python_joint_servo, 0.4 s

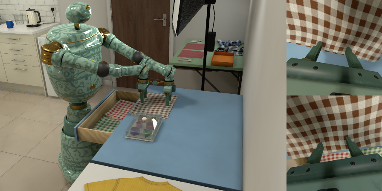R joints 80 -21 -96 46 105 -94 82, 465 149 812, 0 -1 -100, 26 -97 0, 65. L joints 70 12 -51 44 82 -108 -108, 632 194 813, 1 0 -100, -26 97 0, 67. Torso joints 300. Base. Camera 1334 -1306 1638, -46 78 -43, 86 51 -2
right.servo_j([1.392, -0.370, -1.676, 0.795, 1.832, -1.647, 1.435])
right.gripper.move(0.065)
left.servo_j([1.220, 0.205, -0.895, 0.764, 1.432, -1.879, -1.890])
left.gripper.move(0.067)
torso.move(0.300)
base.move(0.000, 0.000, 0.000)

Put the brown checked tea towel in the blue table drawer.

right.servo_j([1.369, -0.393, -1.679, 0.738, 1.811, -1.624, 1.395])
left.servo_j([1.215, 0.194, -0.899, 0.731, 1.411, -1.841, -1.921])
